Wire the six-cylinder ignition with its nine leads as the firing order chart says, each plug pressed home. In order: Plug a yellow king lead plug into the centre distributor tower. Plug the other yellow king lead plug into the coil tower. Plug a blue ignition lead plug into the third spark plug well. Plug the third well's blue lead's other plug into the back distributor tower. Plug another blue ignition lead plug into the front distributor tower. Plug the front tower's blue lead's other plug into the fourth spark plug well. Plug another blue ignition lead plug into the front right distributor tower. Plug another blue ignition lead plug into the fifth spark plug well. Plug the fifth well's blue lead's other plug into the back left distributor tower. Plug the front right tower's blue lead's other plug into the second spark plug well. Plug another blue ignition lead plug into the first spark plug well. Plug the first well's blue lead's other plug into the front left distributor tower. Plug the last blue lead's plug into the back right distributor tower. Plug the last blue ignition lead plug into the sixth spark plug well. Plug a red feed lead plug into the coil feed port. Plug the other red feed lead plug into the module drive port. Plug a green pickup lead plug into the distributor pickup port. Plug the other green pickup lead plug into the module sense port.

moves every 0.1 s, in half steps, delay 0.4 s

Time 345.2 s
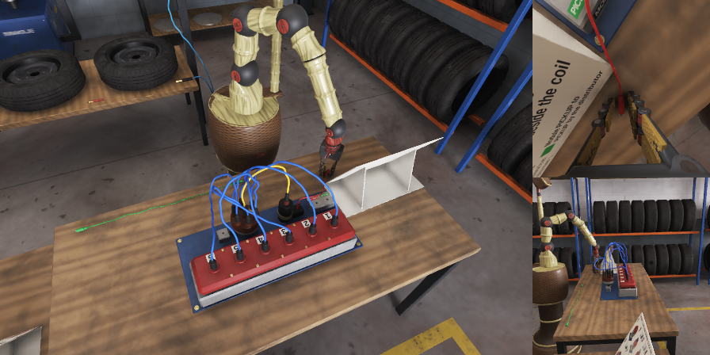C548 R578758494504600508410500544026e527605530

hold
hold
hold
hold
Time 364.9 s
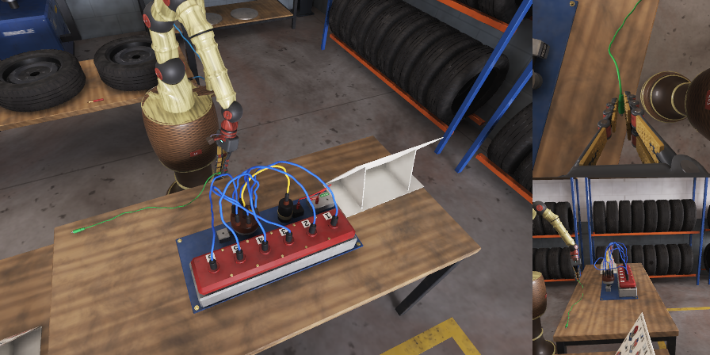C548 R459738476477595478433501574011e432587534

R511524450466470519500
R511526450464470515500
R514528449462470514500
R515528448461468513500
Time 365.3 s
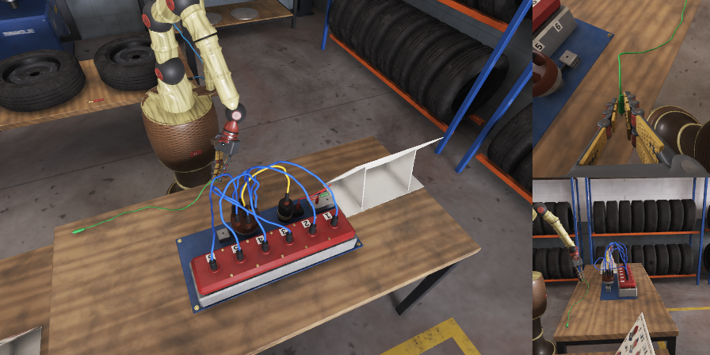C548 R458738463471584455417501555011e435592534

R514526445457466510500
R515520440456466509500
R513512437455466507500
R513494429455468504500
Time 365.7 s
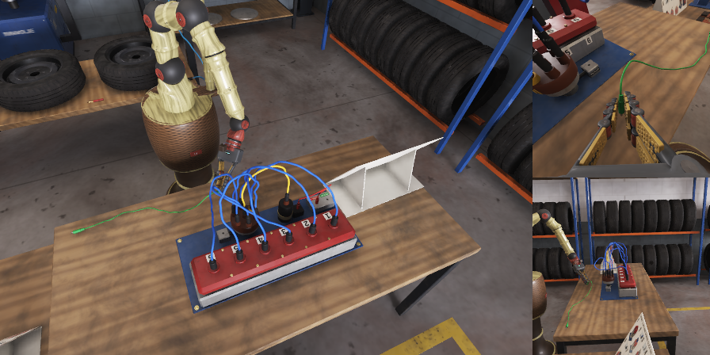C548 R461743452473567431407500537011e441604532

R509476424456470502500
R504450421461476501500
R498438422468482498500
R495448423475488498500
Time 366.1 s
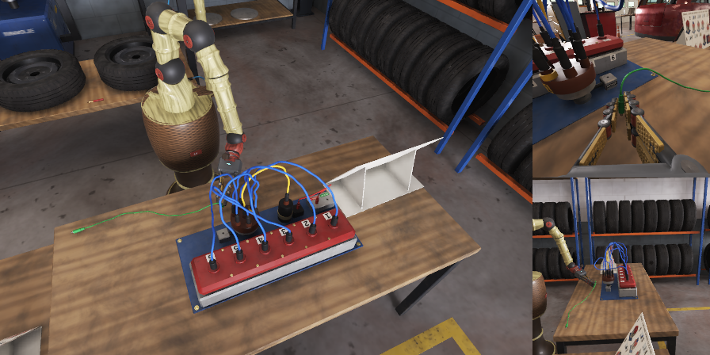C548 R464748439486542410401500515011e445621527

R495476427482492498500
R498504444490496501500
R500516464496498499500
R498512484
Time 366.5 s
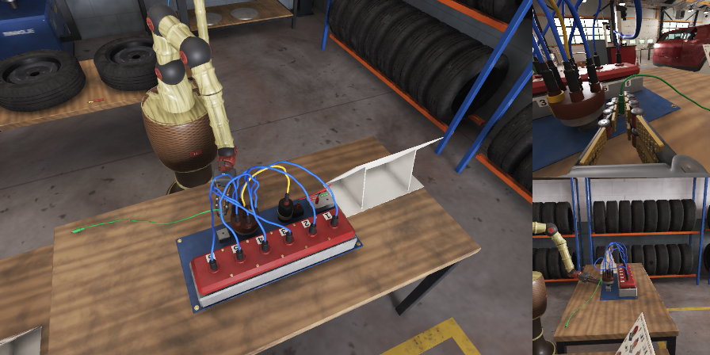C548 R466741423502517402400502498011e440630519

hold
hold
hold
hold
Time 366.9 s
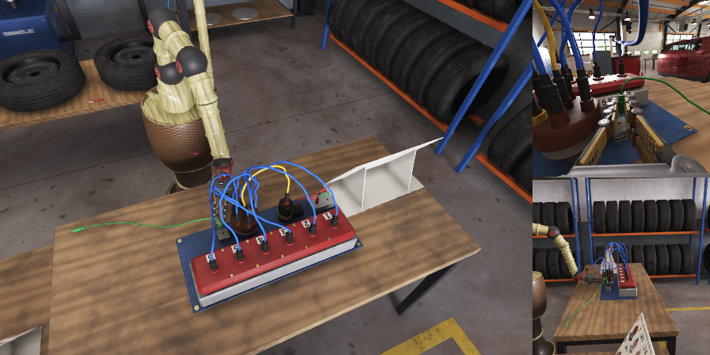C548 R466740411506509401400502494011e438636512

hold
hold
hold
R499500502
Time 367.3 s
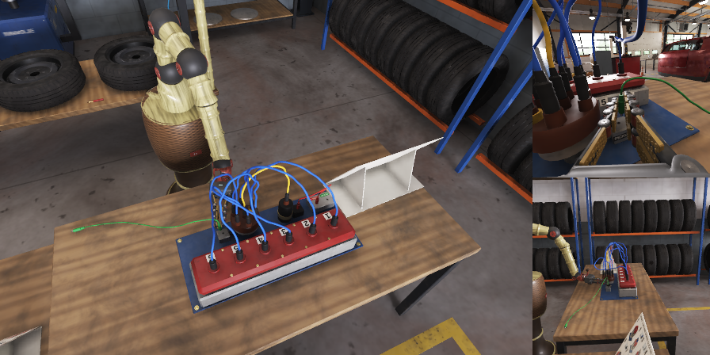C548 R465740411506509401400502494011e438637512

R502504501
R504506501
R504504501
R503506502
R502506504
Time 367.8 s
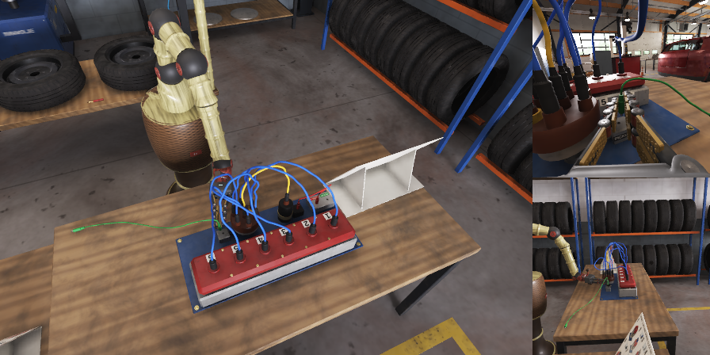C548 R466741411506509401400502494011e438637511

R501506503
R500506500
R498508499
R497508501
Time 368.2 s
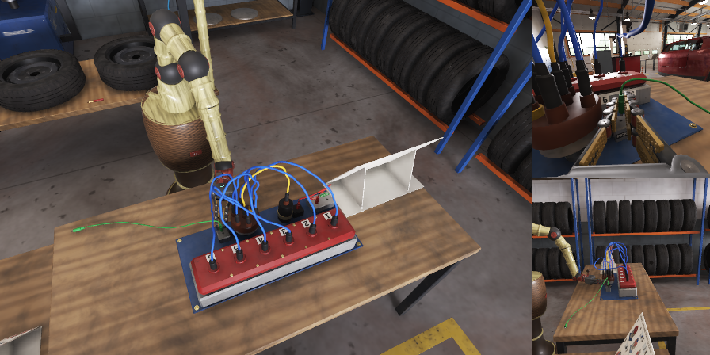C548 R467743411506509401400502494011e440639511

R496508502
R496508502
R496510502
R497512501
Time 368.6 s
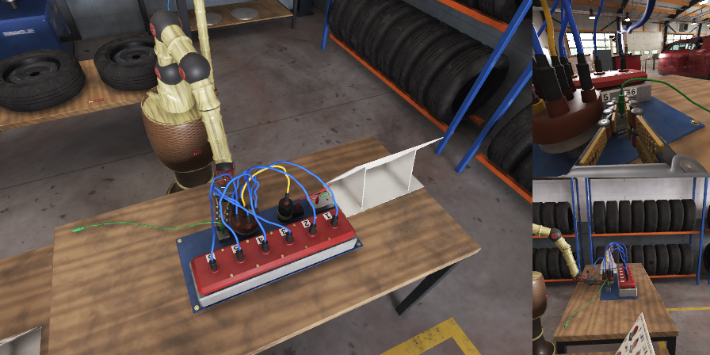C548 R468745411506509401400502494011e440641510

R497516501
R497518501
R497520501
R497522501
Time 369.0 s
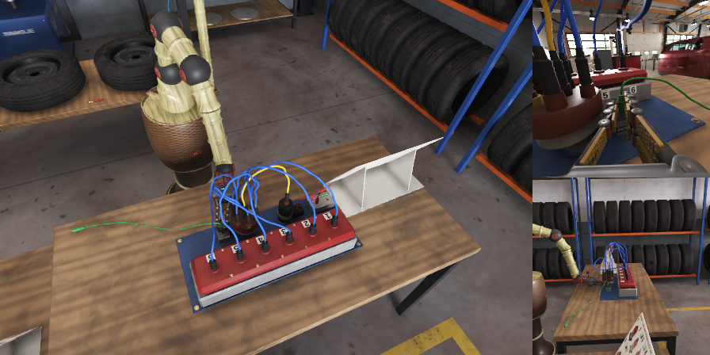C548 R467746411506508400400502494011e441643510

R497522501
R497526501
R498498499502500501500
R497498501504500501500
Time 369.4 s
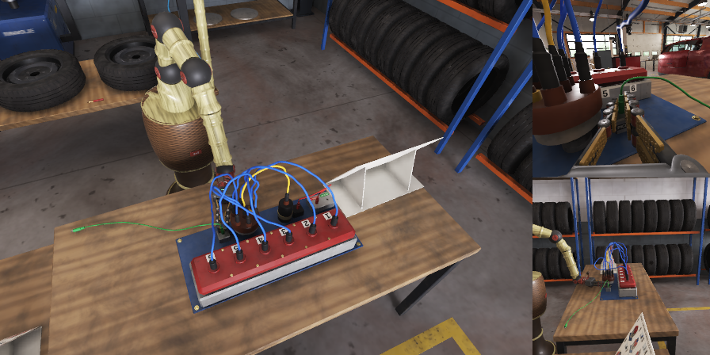C548 R467748411506507400400502494011e442645509

hold
hold
hold
hold
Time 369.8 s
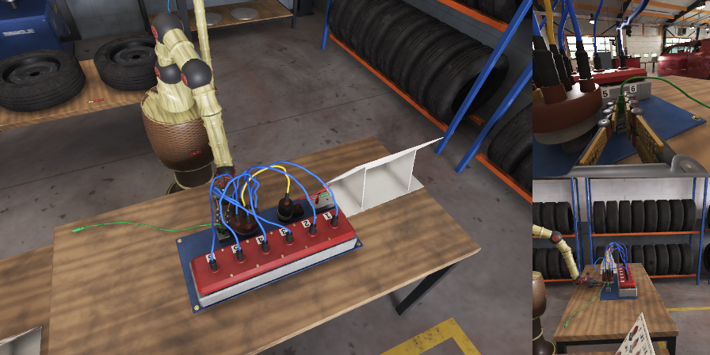C548 R468748411505506400400501495011e442646509

R496496502503498499500
R496494502
hold
R496494502
hold
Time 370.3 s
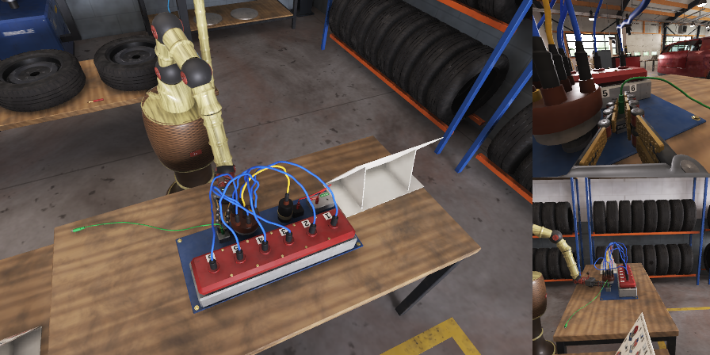C548 R468748411505507400400502495011e442644509

hold
R496496502
R496498502500502500510
R496500502500502500508
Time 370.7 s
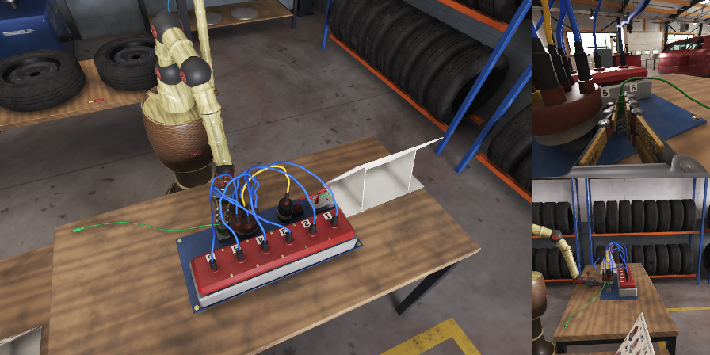C548 R467748411506509401400502494011e441643509

hold
hold
hold
hold
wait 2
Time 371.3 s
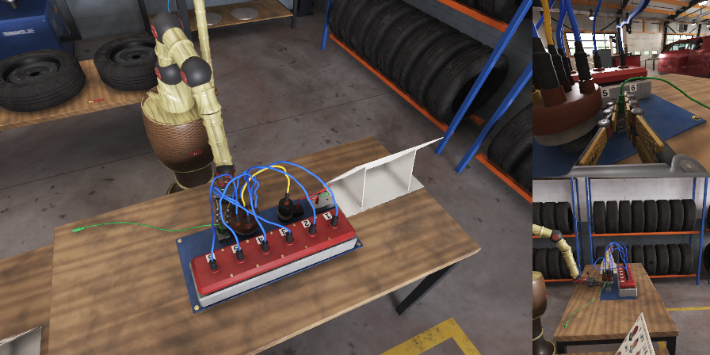C548 R467748411506508400400502494011e441644509

R494494527
R490490556503502499500
R480486585504510501500
R469486599507520500500
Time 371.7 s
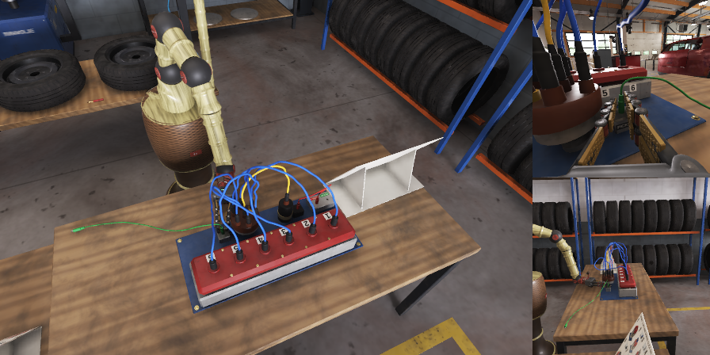C548 R467748411506508400400502495018e441644509

R447496597513534499500
R429502580518550498500
R414504556522560495500
R407500540524564492500
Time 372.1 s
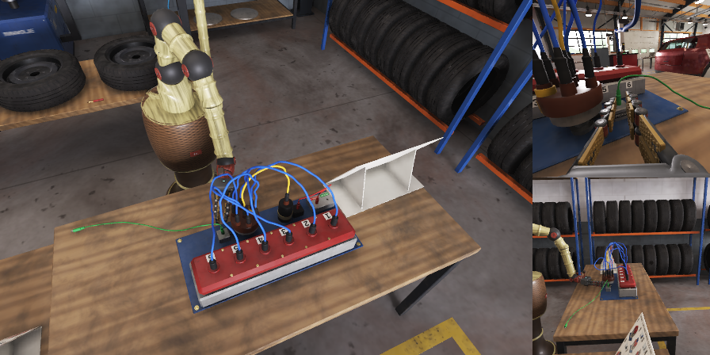C548 R465746423501511401400501499019e442640514

R402492527525566488500
R400484521524566485507
R399478516524566482500
R399476513522566481500
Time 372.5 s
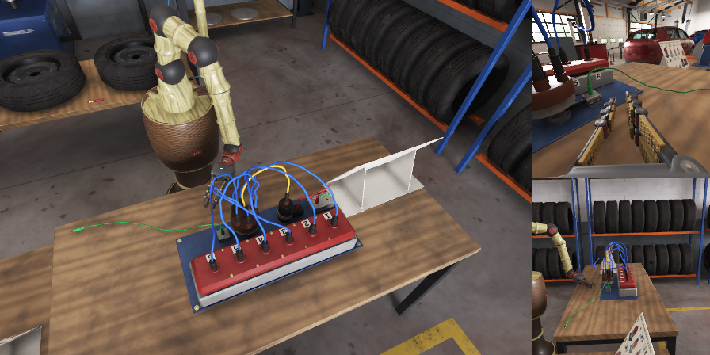C548 R450747438469524408405501532019e447632523

R400472511519566479500
R398470510518566476500
R397468507515566474500
R399466506510566473500
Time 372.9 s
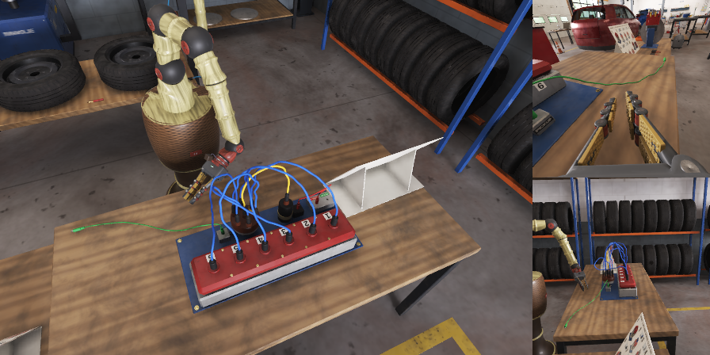C548 R430744442437542435429502571019e444622521

R402468503507564474500
R405468503505564474500
R407472499502562475500
R411474497499562476500
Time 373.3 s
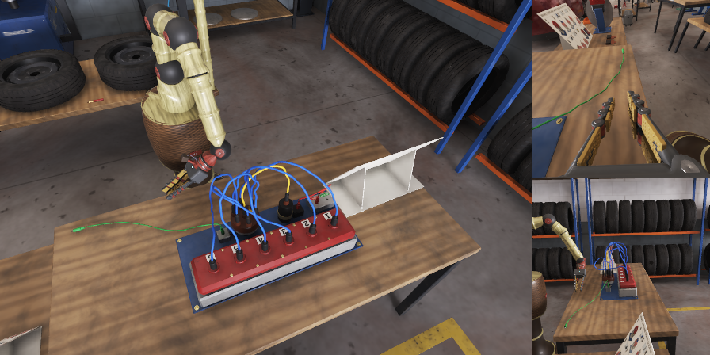C548 R409739444424560474468501595026e433612514

R413474494495562478500
R416476493493562478500
R418480490490564479500
R421482486489564481500
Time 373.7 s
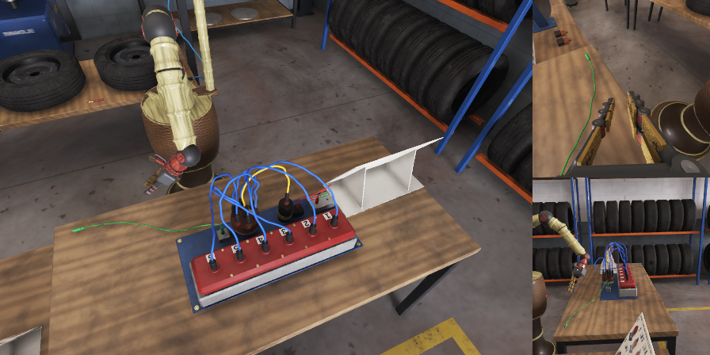C548 R391734444433574508512500599026e418606508

R424486481487564484500
R426490478487564487500
R431492474485566490500
R436496470484566492500
